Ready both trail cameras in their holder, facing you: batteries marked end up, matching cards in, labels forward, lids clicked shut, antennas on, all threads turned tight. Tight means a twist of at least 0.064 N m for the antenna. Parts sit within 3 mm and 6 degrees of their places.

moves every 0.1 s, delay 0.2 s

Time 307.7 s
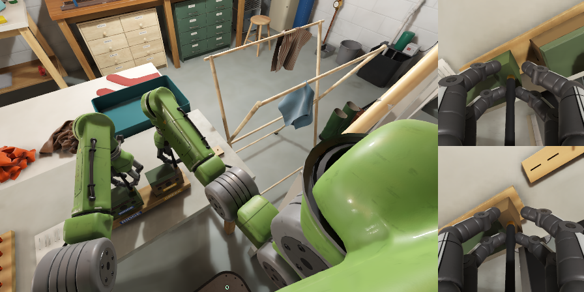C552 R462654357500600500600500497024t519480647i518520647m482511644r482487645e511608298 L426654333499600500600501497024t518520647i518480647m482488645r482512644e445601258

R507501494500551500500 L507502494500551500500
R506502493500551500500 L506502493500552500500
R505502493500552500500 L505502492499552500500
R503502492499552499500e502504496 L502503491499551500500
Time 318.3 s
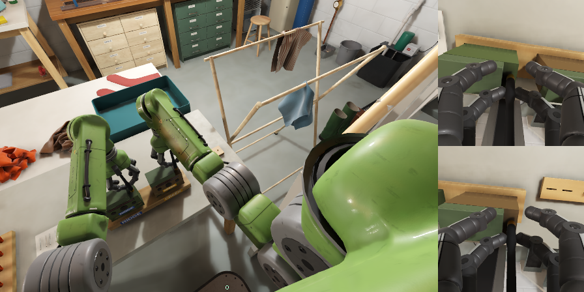C552 R459654355500600500577500564034t519475647i518525647m482513644r482487644e510601297 L424654332500600500577500564035t518525647i518474647m482487644r482512643e444598257

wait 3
R501500499 L500501498
R501502499 L500503498
R501503499 L500504498
R501504499500504500500 L500504499500503500500
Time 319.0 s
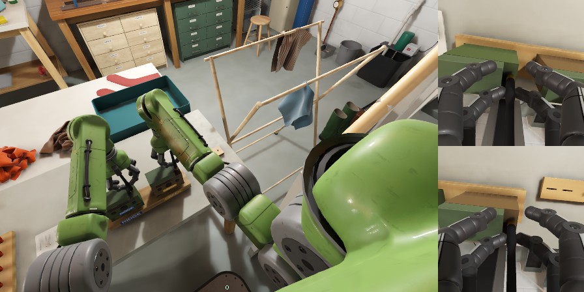C552 R459654355500600500577500564034t519475647i518525647m482512643r482488643e510601297 L424655332500600500577500564035t518525647i518474647m482487644r482512643e444598257

R503504501500521499500 L503504500500521500500
R506504502500540499500 L506504501500540501500
R508504501500549500500 L507504501500549501500
R508504499500547500500 L507504500500548500500
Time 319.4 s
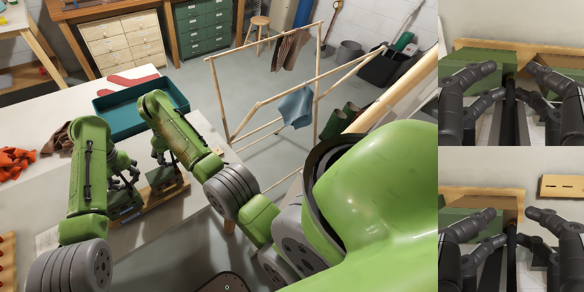C551 R459655356500600500585500553034t519475647i518525647m482512643r482488643e510602298 L424655333500600500585500553035t518525647i518474647m482488643r482512643e443599258

R505504498500530500500 L505503498500530500500
L502503497500511500500
hold
R499502496500501500500
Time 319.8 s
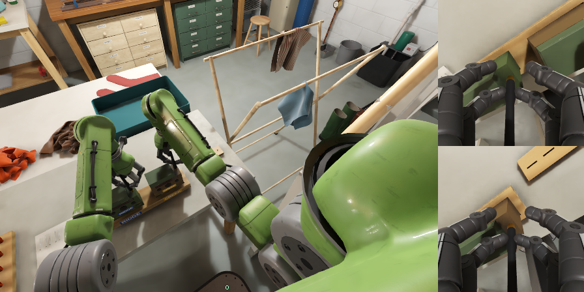C552 R462655357500600500600500495034t519475647i518525647m482511642r482489643e511606298 L426655333500600501600501495035t518525647i518474647m482487643r482511642e444602258

hold
hold
R499500496t500503500i500497500m500509505r500492504
R499498496t500503499i500495499m500505504r500496503
